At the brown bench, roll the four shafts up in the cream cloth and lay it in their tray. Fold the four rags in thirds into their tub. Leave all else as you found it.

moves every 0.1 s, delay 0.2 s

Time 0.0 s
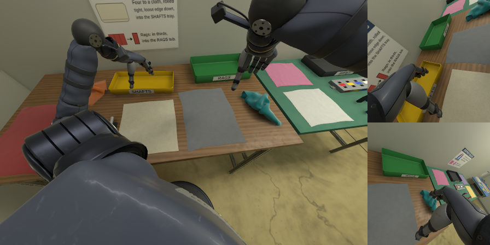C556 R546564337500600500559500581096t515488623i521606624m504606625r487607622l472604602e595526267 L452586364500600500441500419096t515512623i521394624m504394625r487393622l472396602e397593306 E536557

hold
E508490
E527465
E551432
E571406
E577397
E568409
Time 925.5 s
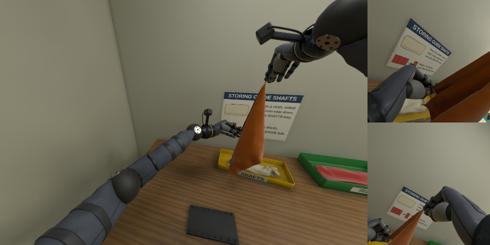C525 R570509356512581557529442577000t514544624i522552626m504549625r488547622l472549609e617528276 L565570374593524472468511406000t515460626i522449626m504452626r488453622l472448609e456580312 E500525

Lt502481493i498512496m501504498
hold
hold
hold
hold
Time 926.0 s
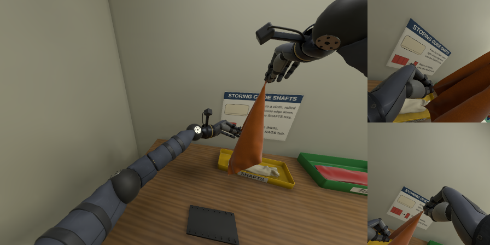C525 R570509356512581557528442577000t514544624i522552626m504549625r488547622l472549609e617528276 L565570374593524472468511406000t514458625i522450625m505454625r488453622l472451609e456580312 E500525

hold
hold
hold
hold
hold
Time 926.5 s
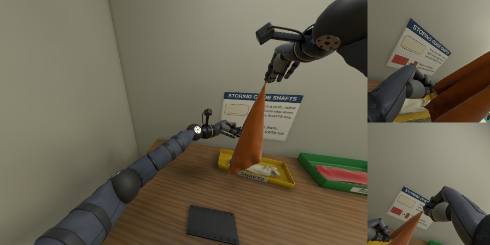C525 R570509356512581557528442577000t514544624i522552626m504549625r488547622l472549609e617528276 L565570374593524472468511406000t514458625i522450625m505454625r488453622l472451609e456580312 E500525

hold
hold
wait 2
R499498500500499500500 L494497500501499502500e489492503
R498496501499497499500 L487494500502498504500e479484506
R497495501499496499500 L481492500503498505500e474481506
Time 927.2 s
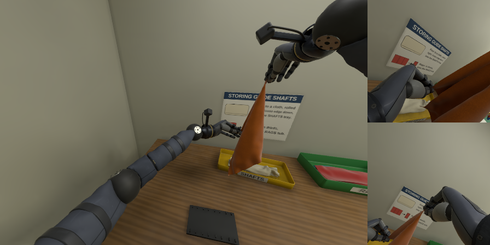C525 R570509356512582557528442577000t514544624i522552626m504549625r488547622l472549609e617528276 L565570374593524472469511406000t514458625i522450625m505454625r488453622l472451609e454579312 E500525

R496494501499496499500 L478491500503497506500e473480505
R497494501500496499500 L476490500504497507500
R496494502500495499500 L475488499505497508500
R496495502499494499500 L473487499505496509500
R495495503499494498500 L471485499505496509500
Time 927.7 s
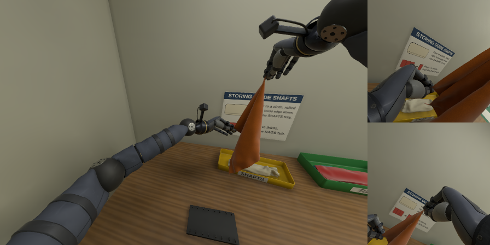C525 R569507357510582556522443579000t513544624i522552626m504549625r488547622l472549609e617528276 L556566375591534478472513405000t514458625i522450625m505454625r488453622l472451609e443570314 E500525

R494496503499493498500 L468484499505496510500
R494496504499493499500 L467483499506495511500
R494497504499493499500 L466482499506495511500
R493499504499493498500 L465481498506495511500
R492501505499492498500 L464481498507495512500
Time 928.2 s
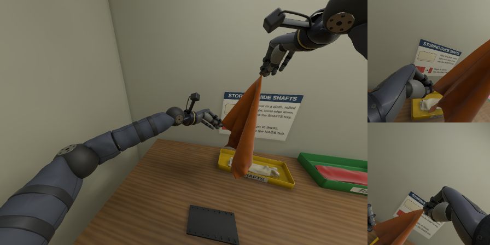C525 R566504359504583556510444582000t513545624i522552626m504549625r488547622l472549609e616528277 L538558375584553491478519404000t514457625i522450626m505454625r488453622l472451609e424554313 E500525

R491502505498492498500 L464480497507495512500
R490503505498492498500 L465480497507495512500
R490505506499491498500 L466480497507494513500m500502498
R489507506499491498500e499502503 L466481497507494513500
R489509507499492499500e499501502 L467481497507495513500
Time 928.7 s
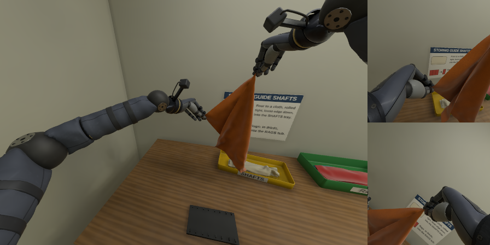C525 R561505361500585553496447584000t513545624i522552626m504549625r488547622l472549609e615529279 L518548375571570507483527405000t515457625i522450626m505454625r488453622l472451609e412543307 E500525

R487510507498492499500e498503504 L468481497507495512500
R486512507498492498500 L470482496507494512500
R485512506499492498500 L471484496506494512500
R485513506499492498500 L473484497506495512500e490483487
R486514506499492498500 L475485497506495511500
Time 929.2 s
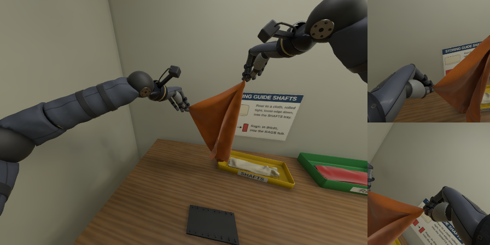C525 R554511365495586550481449584000t513545624i522552626m504549625r488547622l472549609e613530282 L500539374552582524486536408000t514457625i522450626m504453624r488453622l472451609e404534300 E500525

R486514506499493499500 L477486496506495511500
R485514506499493499500 L479488496506495511500
R485513506499494499500 L481488497505495510500
R486513505499494499500 L483489497505496509500
R487512505499495499500 L485490498505497508500
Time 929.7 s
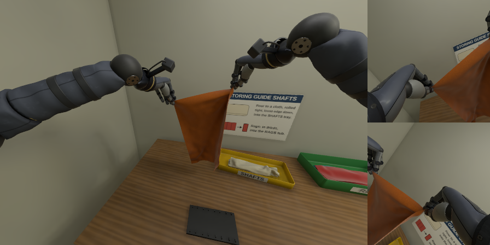C525 R546518368491587548468452582000t513545624i522552626m504549625r488547622l472549609e612533286 L487532372532587538486544411000t514457625i522450626m504453625r488453622l472451609e400527295 E500525

R488511504499495499500 L487492498504497507500
R488510504499495499500 L488492498503497506500
R490509503499496499500 L490493498503497506500
R492507503500497499500 L492495498503498505500
R495503502 L496497499e499494496
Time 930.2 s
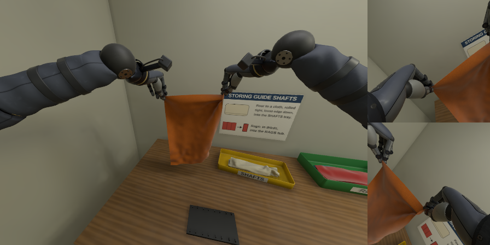C525 R539525371488588545460454579000t513545624i522552626m504549626r488547622l472549609e609536289 L479527372518587546486548414000t514456625i522450626m504453625r488453622l472451609e399524292 E500525

L499499499500499501500e500496497
R500500499
L500499500500500500500
hold
hold
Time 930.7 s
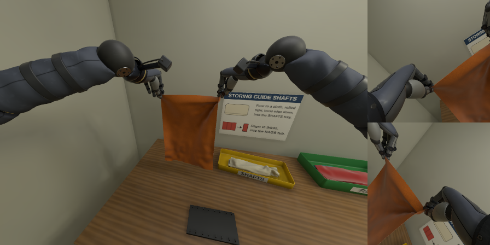C525 R537526371488588545458454578000t513545624i522552626m504549626r488547622l472549609e609536290 L477526371514587548486549414000t514456625i522450626m504453625r488453622l472451609e399522291 E500525

hold
R501500500
hold
hold
hold
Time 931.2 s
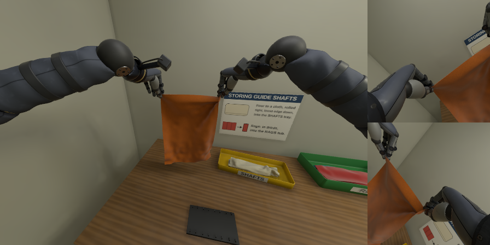C525 R537526371488588545458454578000t513545624i522552626m504549626r488547622l472549609e609536289 L477526372514587548485550414000t514456625i522450626m504453625r488453622l472451609e399522291 E500525

L499500499
E500508
E500522
E500531
E500527
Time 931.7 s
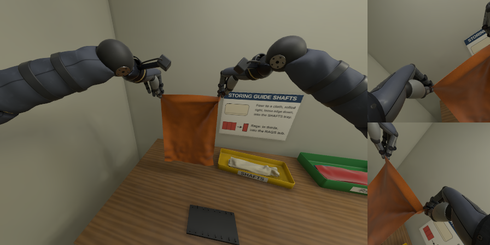C526 R537525371488588545458454578000t513545624i522552626m504549626r488547622l472549609e609536290 L477526371514587548485550414000t514456625i522450626m504453625r488453622l472451609e399522290 E500526

hold
hold
hold
hold
hold
